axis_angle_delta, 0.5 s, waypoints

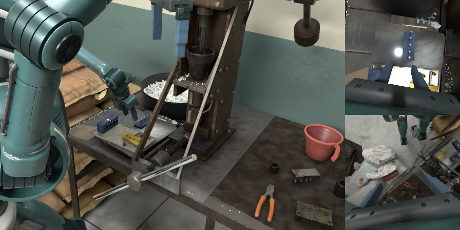R 358 -213 596, 0 0 -100, 0 100 0, 110. L 450 328 111, 34 19 -92, 43 -90 -3, 47. Base. Camera 87 -818 800, 38 78 -49, 91 -41 6

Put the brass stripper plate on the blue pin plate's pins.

right position: 0.0 0.0 0.0
left position: -1.1 -3.1 -0.7; rotation: 0.03 -0.08 -1.00 32.4
base: 0.0 0.0 0.0
